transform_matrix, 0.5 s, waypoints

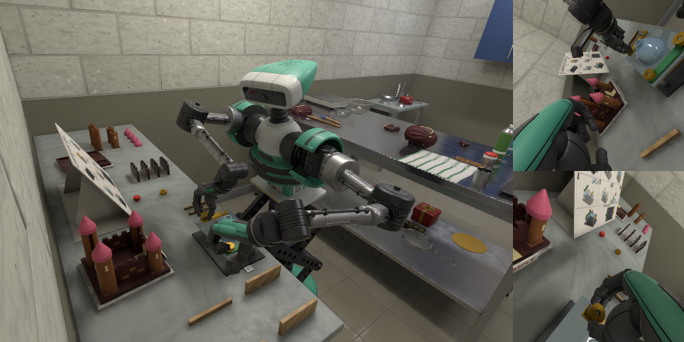R 402 68 90, 1 -1 -100, 23 -97 1, 22, tips 13 29 123, 23 65 125, 6 68 126, -10 43 56, -22 42 50. L 519 366 188, 39 -13 -91, -4 99 -16, 16, tips 17 -26 107, 17 -69 108, 6 -44 74, -10 -40 66, -21 -39 60. Base. Camera 770 787 658, -55 -70 -45, -80 59 7
right matrix: 0.974 0.225 0.008 0.402 0.225 -0.974 -0.013 0.068 0.005 0.014 -1.000 0.090; gripper: 0.022; thumb: 0.013 0.029 0.123; index: 0.023 0.065 0.125; middle: 0.006 0.068 0.126; ring: -0.010 0.043 0.056; little: -0.022 0.042 0.050
left matrix: -0.918 -0.044 0.394 0.519 -0.104 0.986 -0.133 0.366 -0.383 -0.163 -0.909 0.188; gripper: 0.016; thumb: 0.017 -0.026 0.107; index: 0.017 -0.069 0.108; middle: 0.006 -0.044 0.074; ring: -0.010 -0.040 0.066; little: -0.021 -0.039 0.060
base: 0.000 0.000 0.000

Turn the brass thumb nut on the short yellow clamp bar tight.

right matrix: 0.948 0.319 0.000 0.400 0.319 -0.948 -0.014 0.069 -0.005 0.013 -1.000 0.088; gripper: 0.024; thumb: 0.013 0.028 0.123; index: 0.023 0.066 0.125; middle: 0.006 0.069 0.126; ring: -0.011 0.044 0.055; little: -0.021 0.041 0.051
left matrix: -0.918 -0.044 0.394 0.519 -0.104 0.986 -0.133 0.366 -0.383 -0.163 -0.909 0.187; thumb: 0.017 -0.025 0.107; little: -0.021 -0.039 0.059
